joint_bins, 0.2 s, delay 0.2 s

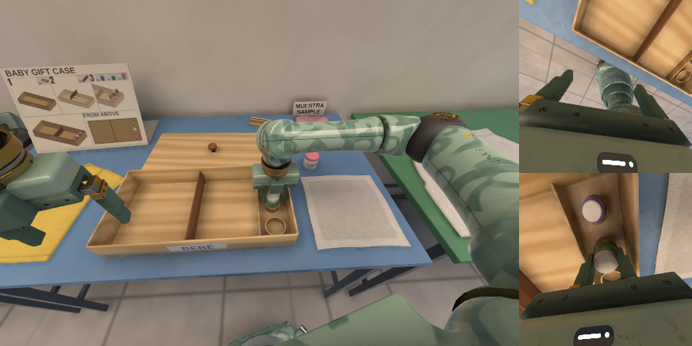R joints 88 40 -89 113 112 -105 120, 450 -154 53, -1 0 -100, -24 -97 0, 37. L joints 130 52 -102 129 -103 107 -139, 381 198 232, 1 0 -100, -1 -100 0, 110. Torso joints 262. Base. Head -18 48. Camera 173 -24 495, 64 -21 -74, -31 -95 0

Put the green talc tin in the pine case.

127 128 128 127 127 129 127 74 128 128 128 128 128 128 128 255 128 128 128 128 128 128
